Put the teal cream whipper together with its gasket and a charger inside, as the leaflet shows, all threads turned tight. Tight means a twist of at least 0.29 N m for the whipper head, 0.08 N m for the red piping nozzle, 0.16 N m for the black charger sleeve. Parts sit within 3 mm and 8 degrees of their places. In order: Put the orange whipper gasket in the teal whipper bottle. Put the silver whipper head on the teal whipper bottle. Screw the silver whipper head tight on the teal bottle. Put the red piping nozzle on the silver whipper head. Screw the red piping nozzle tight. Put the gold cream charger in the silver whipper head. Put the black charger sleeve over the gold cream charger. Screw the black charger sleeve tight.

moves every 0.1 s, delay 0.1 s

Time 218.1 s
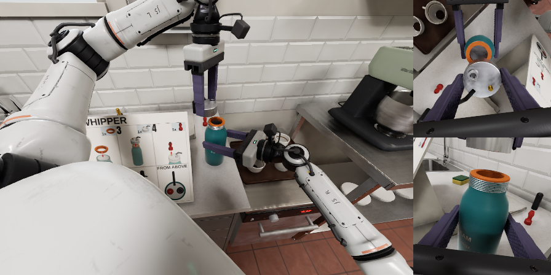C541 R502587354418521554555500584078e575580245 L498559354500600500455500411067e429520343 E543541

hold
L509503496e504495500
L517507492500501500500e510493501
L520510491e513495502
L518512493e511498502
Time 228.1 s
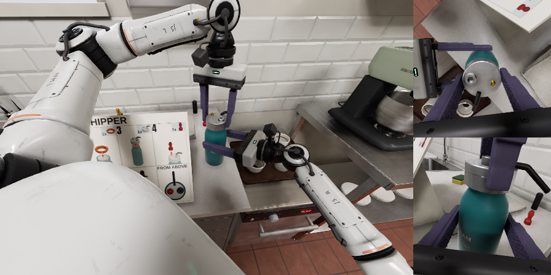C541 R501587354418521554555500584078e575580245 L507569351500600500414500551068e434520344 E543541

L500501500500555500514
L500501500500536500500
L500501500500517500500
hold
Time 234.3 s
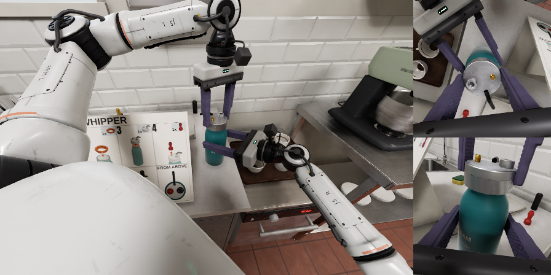C541 R502587354418521554555500584078e575580245 L507568351499600500411499454067e433514343 E543541

L501505500500561499500e499507502
L501505500500560499500e499507502
L500505500500560499500e498507502
L500505499500560499500e498508502
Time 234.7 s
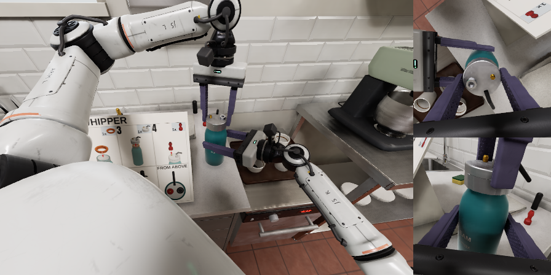C541 R502587354418521554555500584078e575580245 L507569351499600500408499540067e434516343 E543541

L500504499500560499500e498506501
L500504500500556500514
L500504500500538500500
L499504500500518500500
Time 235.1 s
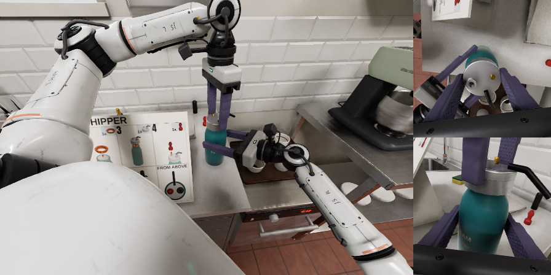C541 R502587354418521554555500584078e575580245 L507569351500600500467499594067e434518344 E543541

L499504500500507500500
hold
hold
L500500500
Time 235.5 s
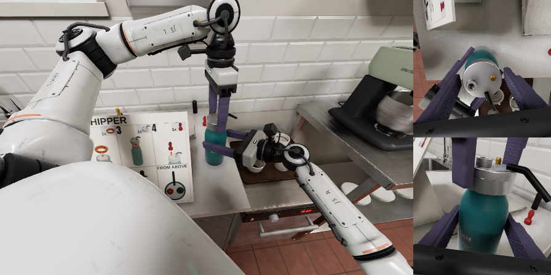C541 R502587353418521554555500584078e575580245 L507570351500600500477500597081e434519344 E543541

hold
hold
L500485500500477500500
L500472500500454500500
L500478500500446499500e502485496
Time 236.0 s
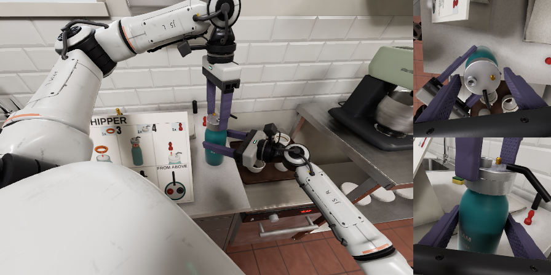C541 R502587353418521554555500584078e575580245 L507565351500600500454500589081e434518344 E543541

L500493500499445499500e499490497
L500500500499445500500e499494498
L500501500500445500500
L501500500500445500500
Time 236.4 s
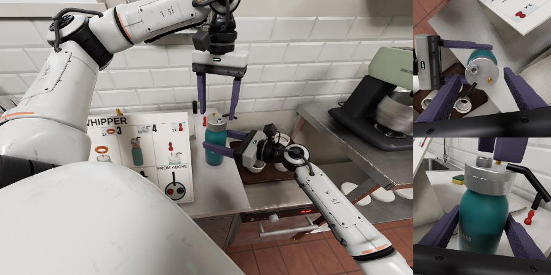C541 R502588353418521554555500584078e575580245 L507562351500600500404500526081e434514343 E543541

L500500500500445500500
L500500500500445500500e498494497
L500500500500445499500
L500499500500445499500
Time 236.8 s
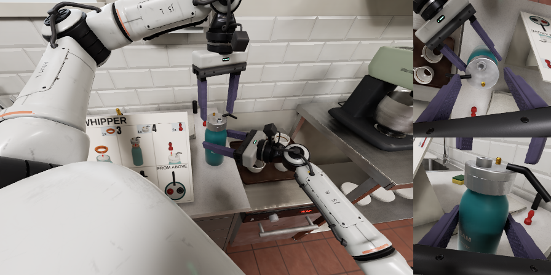C541 R502587354418521554555500584078e575580245 L507562351500600500416500446081e434512342 E543541

L500500500500445500500e499495498
L500500500500445500500
L500500500500445500500e498493497
L500501500500445499500
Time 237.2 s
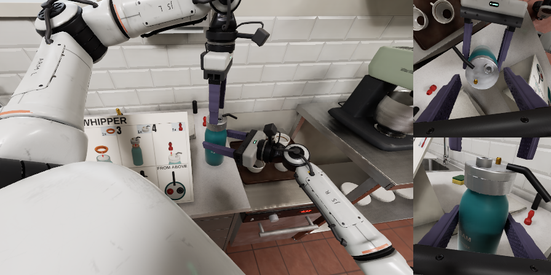C541 R502587354418521554555500584078e575580245 L507562351500600500483500401081e434510341 E543541

L501500500500445499500
L500500500499445500500e499493496
L500500500499445500500
L500500500500445500500
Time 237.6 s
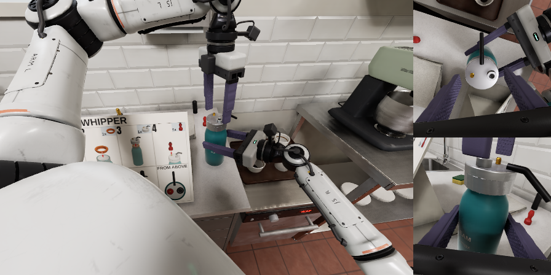C541 R502587354418521554555500584078e575580245 L507562351500600500562500422081e433507340 E543541

L500500500500445500500e499492496
L500500500500445500500
L500500500500445500500
L500500500500445500500
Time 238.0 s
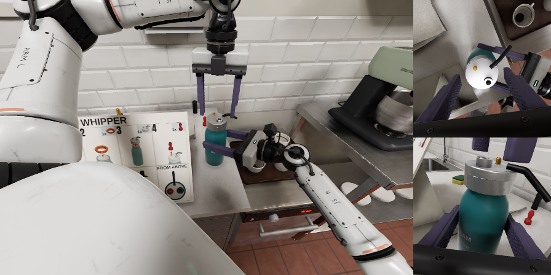C541 R502587354418521554555500584078e575580245 L507562351500600500600500493081e433504338 E543541

L500500500500445500500e500490495
L500501500500445500500
L500504500500449500500
L500515500500466500500
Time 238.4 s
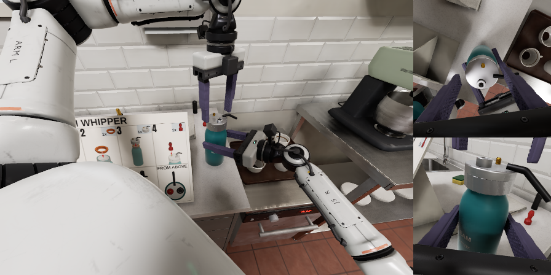C541 R502588354418521554555500584078e575580245 L507562351500600500572500569081e433501336 E543541

L500523500500485500477e499512506
L500519500e499513507
L500509500
L500502500
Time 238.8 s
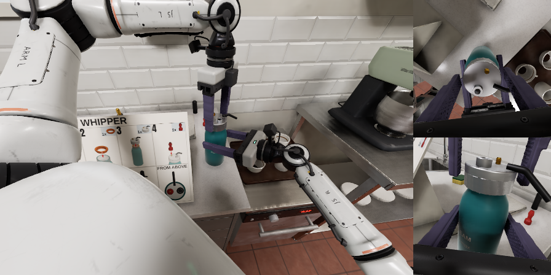C541 R502588353418521554555500584078e575580245 L507570350500600500555500583081e432504338 E543541

hold
hold
hold
hold
L500500500500523500500
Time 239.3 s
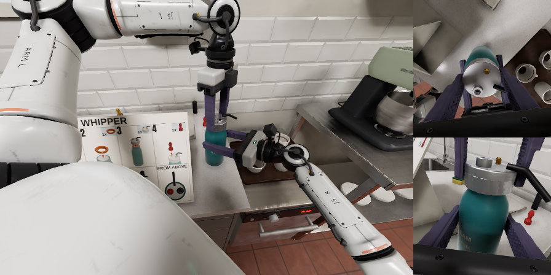C541 R502588354418521554555500584078e575580245 L507570351500600500555500583067e432504338 E543541

L500500500500546500500
L500500500500554500500
L500500500500554500500e500505502
L500500501500554500500
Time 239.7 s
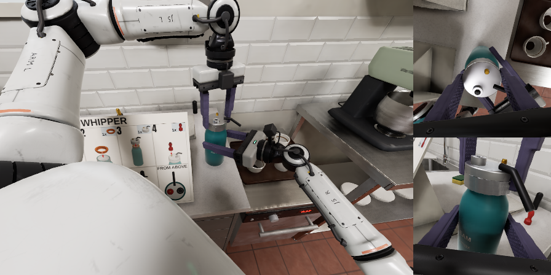C541 R502588354418521554555500584078e575580245 L507570350500600500594500533067e432507339 E543541

L500500501500554500500
L500500501501555500500
L500500500501555500500e500504502
L500500500501554500500
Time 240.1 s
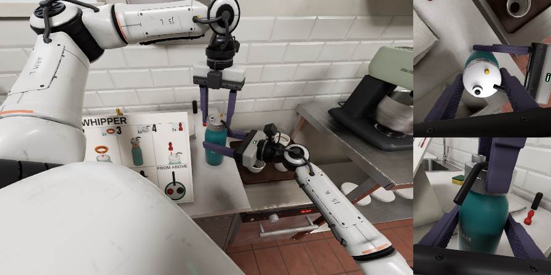C541 R502587354418521554555500584078e575580245 L507570350500600500588500453067e432510341 E543541

L501500501500554500500
L501500501500555500500
L500500500501555500500e499504501
L500500500501554499500
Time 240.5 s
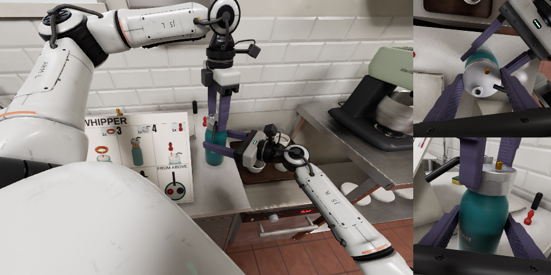C541 R502588354418521554555500584078e575581245 L507570351499600499525500403067e433512342 E543541

L501500500501554499500
L501500501500555500500e501503501
L501500500500555500500
L501500500501554499500
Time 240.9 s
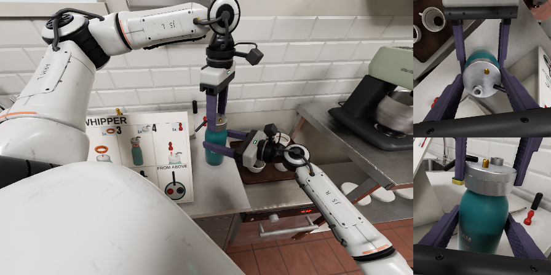C541 R502587354418521554555500584078e575580245 L507570351499600499446499416067e433514342 E543541

L501500500501554499500
L501500500500555499500e499503501
L501500500500555499500
L501500499500555499500
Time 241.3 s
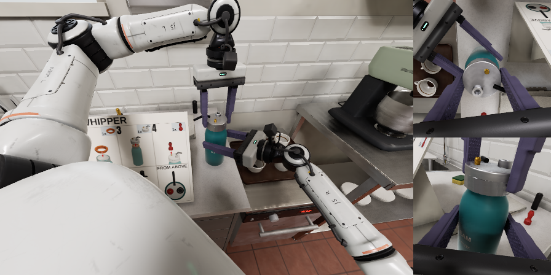C541 R502587353418521554555500584078e575580245 L507570351499600500402499482067e433516343 E543541

L500500499500554499500
L500500500500554499500e499501500
L500500500500551499500
L500500499500535499500
